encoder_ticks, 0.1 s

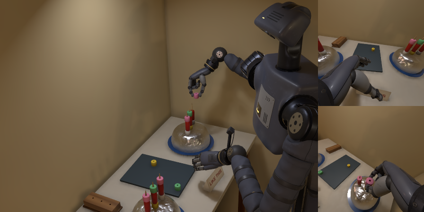R joints -42 32 73 120 84 -83 4, 259 -516 1090, 14 39 -91, 94 -34 0, 10, tips 15 29 124, 15 64 125, 7 44 68, -10 41 61, -22 40 56. L joints 22 11 -87 111 -11 -58 100, 271 -197 926, -15 -65 -75, -98 22 0, 96, tips 15 12 123, 21 -106 124, 4 -106 125, -13 -107 122, -28 -104 102. Torso joints 827. Camera 559 1065 1907, -6 -88 -48, -99 11 -7
1575,2417,2878,3412,3008,1104,2089,10,15,29,124,15,64,125,7,44,68,-10,41,61,-22,40,56,2304,2179,1061,3313,1923,1386,3187,96,15,12,123,21,-106,124,4,-106,125,-13,-107,122,-28,-104,102,827

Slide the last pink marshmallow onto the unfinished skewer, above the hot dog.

1585,2425,2874,3316,2996,1124,2022,0,15,32,123,15,61,124,7,44,68,-10,41,61,-21,40,56,2304,2179,1062,3313,1923,1385,3187,96,15,12,123,21,-106,124,4,-106,125,-13,-107,122,-28,-104,102,827
